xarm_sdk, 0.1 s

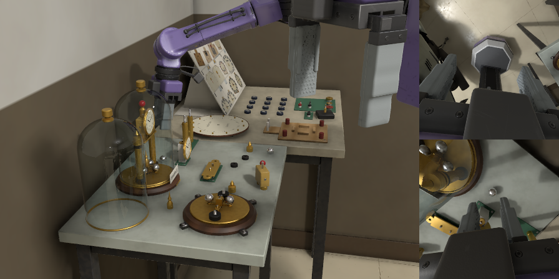R 427 -672 116, 19 3 -98, 8 -100 -1, 33. L 531 125 414, 0 0 -100, 0 -100 0, 94. Base. Camera 836 473 551, -40 -84 -37, -90 44 -2
right.set_servo_cartesian([427.1, -672.2, 116.3, -179.4, -10.9, 4.7])
right.set_gripper_position(301)
left.set_servo_cartesian([531.4, 125.1, 414.0, -180.0, -0.1, 0.0])
left.set_gripper_position(850)
base.move(0.0, 0.0, 0.0)

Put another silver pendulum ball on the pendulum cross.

right.set_servo_cartesian([432.2, -677.4, 64.9, -180.3, -11.5, 6.0])
left.set_servo_cartesian([531.1, 125.3, 414.1, -180.0, 0.0, 0.0])
base.move(-0.2, 0.0, 0.0)
